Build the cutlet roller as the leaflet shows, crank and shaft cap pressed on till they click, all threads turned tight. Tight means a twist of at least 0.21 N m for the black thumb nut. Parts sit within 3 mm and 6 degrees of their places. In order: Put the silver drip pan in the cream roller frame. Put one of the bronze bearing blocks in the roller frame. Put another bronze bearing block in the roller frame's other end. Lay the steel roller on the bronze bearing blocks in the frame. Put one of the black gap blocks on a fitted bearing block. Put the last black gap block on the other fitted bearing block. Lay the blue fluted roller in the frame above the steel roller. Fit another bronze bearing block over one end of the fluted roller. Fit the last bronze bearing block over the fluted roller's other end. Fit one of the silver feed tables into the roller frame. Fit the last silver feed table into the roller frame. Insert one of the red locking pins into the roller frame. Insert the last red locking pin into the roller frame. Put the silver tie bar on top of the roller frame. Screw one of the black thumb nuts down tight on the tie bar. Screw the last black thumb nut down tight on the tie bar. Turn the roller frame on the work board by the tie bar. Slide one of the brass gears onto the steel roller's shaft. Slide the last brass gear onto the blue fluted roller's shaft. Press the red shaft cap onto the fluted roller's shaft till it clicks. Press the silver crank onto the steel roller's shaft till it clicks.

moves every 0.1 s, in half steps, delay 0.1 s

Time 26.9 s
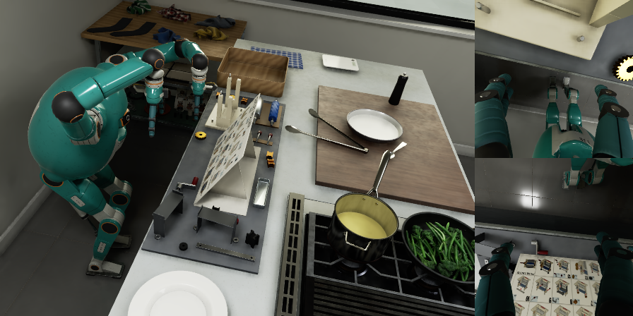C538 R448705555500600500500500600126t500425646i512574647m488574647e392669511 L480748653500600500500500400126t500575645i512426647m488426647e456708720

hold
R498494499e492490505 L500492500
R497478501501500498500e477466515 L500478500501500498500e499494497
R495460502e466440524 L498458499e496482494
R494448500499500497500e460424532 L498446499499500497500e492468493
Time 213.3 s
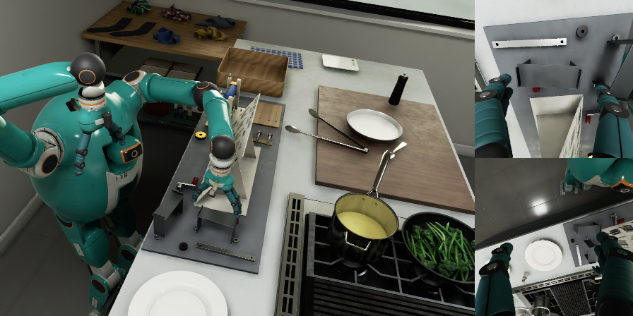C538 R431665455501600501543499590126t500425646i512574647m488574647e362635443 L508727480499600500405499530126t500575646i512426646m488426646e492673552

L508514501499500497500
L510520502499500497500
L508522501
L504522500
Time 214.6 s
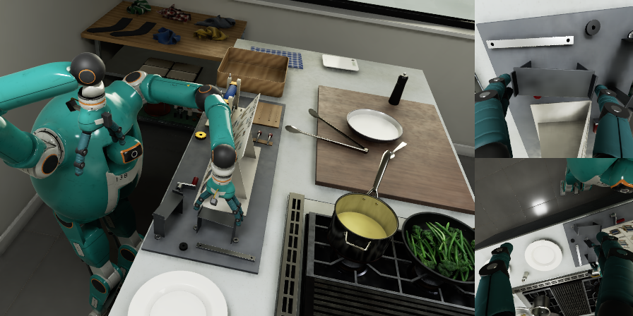C538 R431665455501600501543499590126t500425646i512574647m488574647e362635443 L510736480501600499405501531126t500575646i512426646m488426646e494676553

Lt500495500i500505500m500505500
Lt500496500i500499500m500505500
Lt500501500i500499500m500502500
Lt500493502i500507502m500505502
Lt500484504i500514503m500512503
Lt500477504i500519503m500518504
L500498500
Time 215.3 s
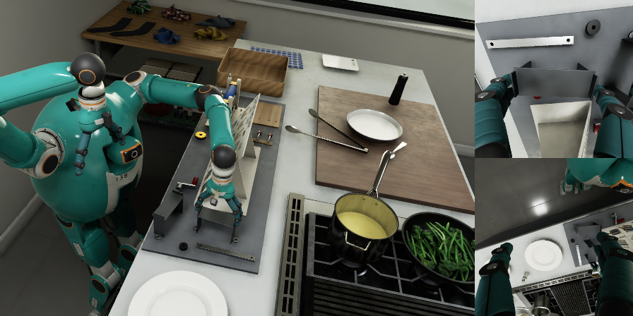C538 R431665455501600501543499590126t500425646i512574647m488574647e362635443 L510736480501600499405501531119t500568646i512433647m488433647e494676553

L500494500t500478503i500518503m500518503
L500486500m500517503
L497472501498500499500
L492458505
L481436512500498500500
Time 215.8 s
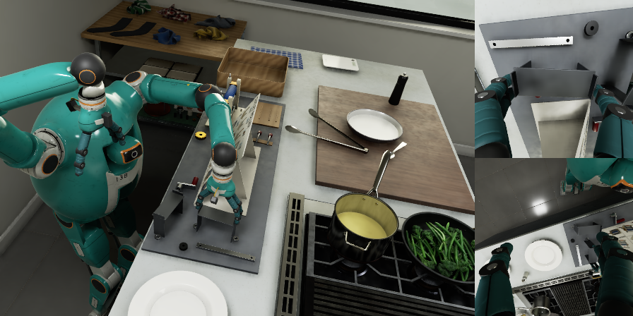C538 R431665454501600501543499590126t500425646i512574647m488574647e362635443 L510734480501600499405501531118t500568646i512433647m488433647e494675554

L472418517500494500500
L463404525500488500500
L455400530502482501500
L448406538502476501500
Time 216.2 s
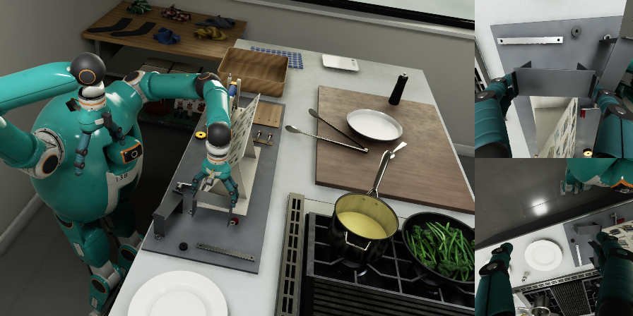C538 R431665454501600501543499590126t500425646i512574647m488574647e362635443 L504717484501600498403502526118t500568646i512433647m488433647e493665558

L440416548500470500500
L435434561500460500500e490440562
L431448572501452503500e489444571
L435464585501446503500e492454580
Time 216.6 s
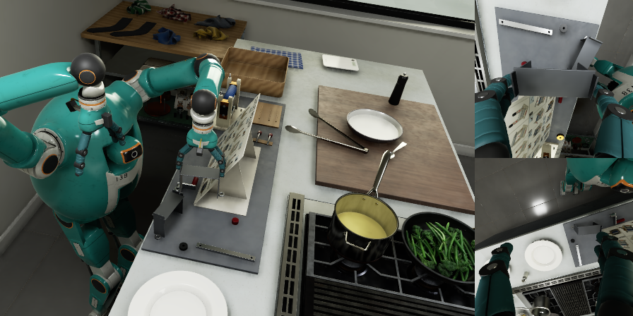C538 R431665454501600501543499590126t500425646i512574647m488574647e362635443 L491699495502600498400502503118t500568646i512433647m488433647e491652569

L443474592501440503500e491460588
L460480598501438503500e489466594
L477482602501436503500
L500482604501434503500
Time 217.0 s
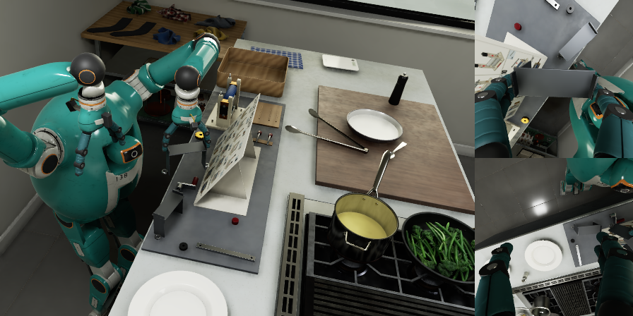C538 R431665454501600501543499590126t500425646i512574647m488574647e362635443 L479693514501600499408501461118t500568646i512433647m488433647e488643588

L520482603502436501500
L539484602502438501500e483502598
L555484599502440501500e483510594
L570484594502444501500e485516582
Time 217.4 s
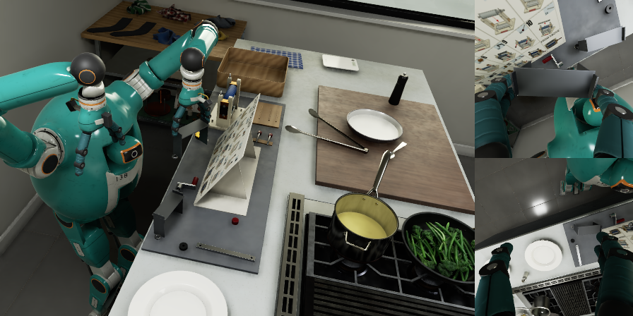C538 R431665455501600501543499590126t500425646i512574647m488574647e362635443 L482689536501600499436500423118t500568646i512433647m488433647e486642610

L578486589502450501500
L574488576502460501500
L565490560502470501500
L549494541501482498500
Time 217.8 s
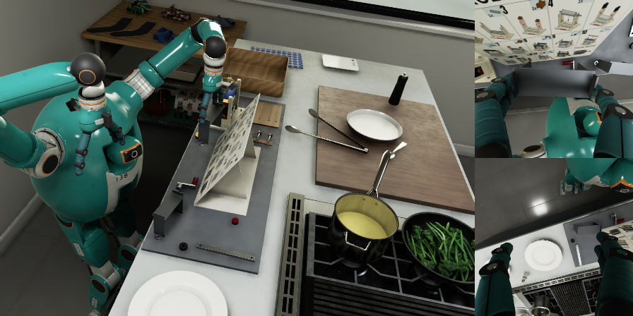C538 R431665455501600501543499590126t500425646i512574647m488574647e362635443 L498686556500600500469499405118t500568646i512433647m488433647e483646626

L533496527501492498500
L515498512
hold
hold
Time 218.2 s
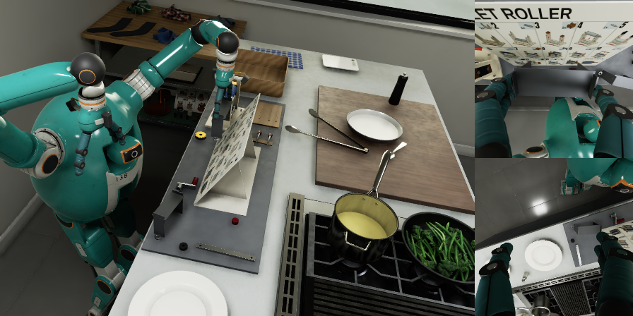C538 R431665455501600501543499590126t500425646i512574647m488574647e362635443 L505686562500600500477500403118t500568646i512433647m488433647e483649629

hold
L500498500500498500500 B499502500
B496509500
B492517500
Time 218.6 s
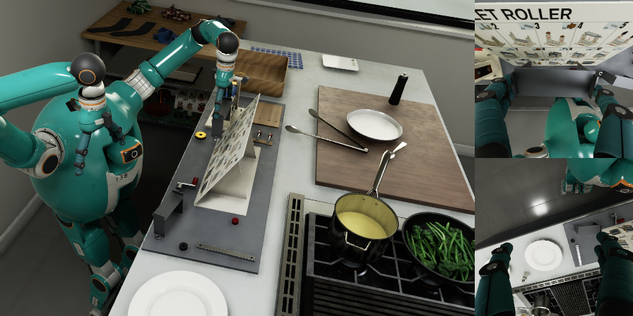C538 R431665455501600501543499590126t500425646i512574647m488574647e362635444 L506686562500600500478500403118t500568646i512433647m488433647e483649630

B489524500
B487527501
B488526501
B490520500
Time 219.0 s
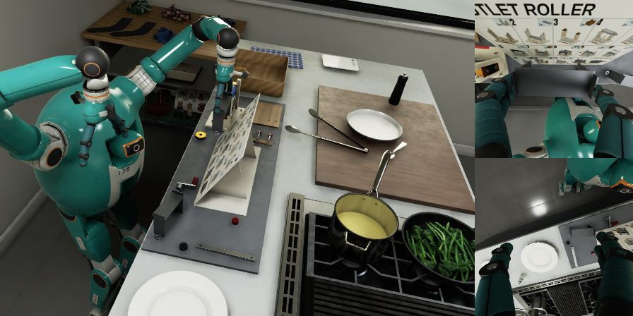C538 R431665465501600501543499590126t500425646i512574647m488574647e362635454 L506686573500600500478500402118t500568646i512433647m488433647e483649640

B494511500
hold
hold
hold
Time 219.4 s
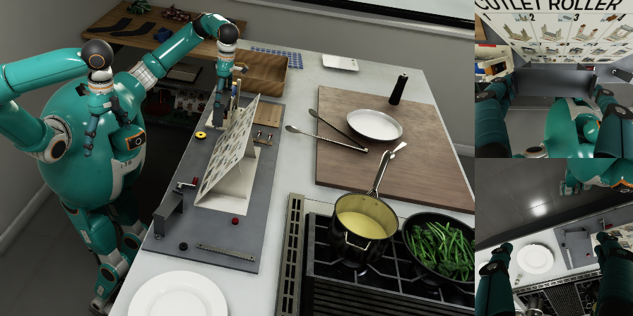C538 R431665472501600500543499590126t500425646i512574647m488574647e362635460 L505686580500600500478500402118t500568646i512433647m488433647e482649647

hold
hold
hold
hold
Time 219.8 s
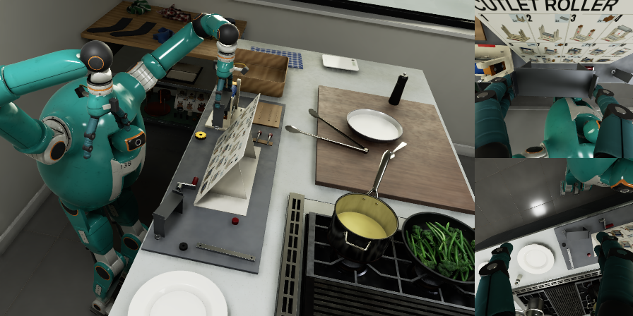C538 R431665471501600501543499590126t500425646i512574647m488574647e362635460 L505686579500600500478500402118t500568646i512433647m488433647e483649646

hold
L507502511496500500500
L514504526489500500500
L523506549481498499500
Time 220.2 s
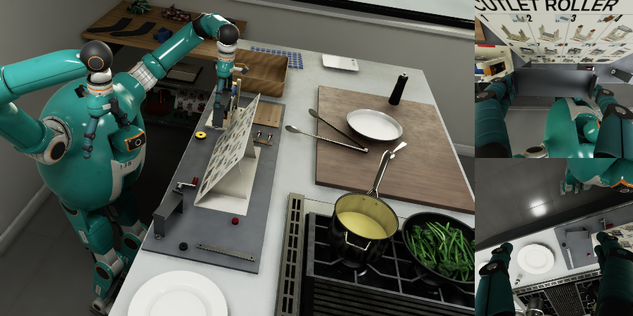C538 R431665471501600501543499590126t500425646i512574647m488574647e362635460 L506686580500600499478499402118t500568646i512433647m488433647e482649647

L530508569475496499500
L535508590472494496500
L536508605473492492500
L528502615480488486500
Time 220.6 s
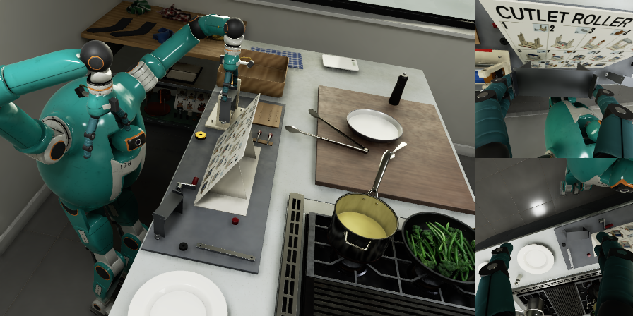C538 R431665471501600501543499590126t500425646i512574647m488574647e362635460 L512688593501598481481482404118t500568646i512433647m488433647e476658663

L518494618485486482500
L508488616492486480500
L500484615499486480500
L490482614508488484500
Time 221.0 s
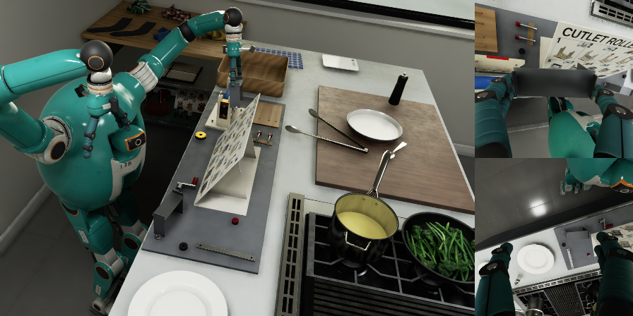C538 R431665471501600501543499590126t500425646i512574647m488574647e362635460 L517687618515594470487472405118t500568646i512433647m488433647e462670679

L480484606514492490500e466534524
L478490583515498499500
L479494556515502506500
L483498541514504507500
